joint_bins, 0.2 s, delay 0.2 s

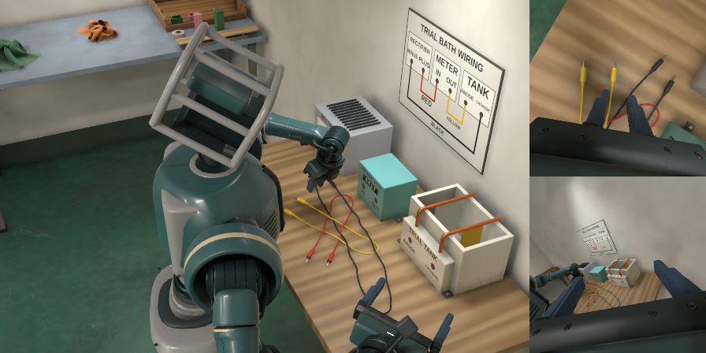R joints -3 47 57 120 -56 81 -21, 337 -357 437, 60 80 -7, 78 -60 -16, 110. L joints 8 70 -20 115 -122 108 153, 310 447 86, -21 30 -93, 83 56 0, 30. Torso joints 428. Base. Camera 43 -1089 1250, 6 81 -59, 100 -9 -2

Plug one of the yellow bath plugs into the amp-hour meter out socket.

128 128 128 128 128 128 128 255 128 128 128 128 128 128 128 69 128 128 128 128
